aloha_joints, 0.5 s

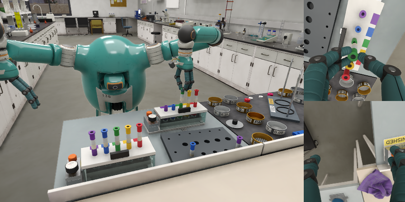R joints 117 76 -66 82 101 -107 -55, 553 -316 237, 1 0 -100, 0 100 0, 126, tips 0 -75 146, 12 74 147, -12 74 147. L joints 116 105 -68 129 -66 95 -106, 368 317 194, 1 0 -100, -92 -38 -1, 10, tips 0 14 145, 12 -13 146, -12 -13 147. Torso joints 389. Camera 1217 45 527, -90 14 -41, 15 99 1
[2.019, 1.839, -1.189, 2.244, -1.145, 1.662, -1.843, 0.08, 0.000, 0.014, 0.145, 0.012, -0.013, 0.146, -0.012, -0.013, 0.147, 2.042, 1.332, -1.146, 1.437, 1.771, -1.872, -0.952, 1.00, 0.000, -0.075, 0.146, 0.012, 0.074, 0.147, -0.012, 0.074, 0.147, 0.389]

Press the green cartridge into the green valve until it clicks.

[2.002, 1.819, -1.195, 2.261, -1.175, 1.648, -1.816, 0.00, 0.000, 0.007, 0.142, 0.012, -0.007, 0.144, -0.012, -0.007, 0.145, 2.042, 1.332, -1.146, 1.437, 1.771, -1.872, -0.951, 1.00, 0.000, -0.075, 0.146, 0.012, 0.074, 0.147, -0.012, 0.074, 0.147, 0.389]
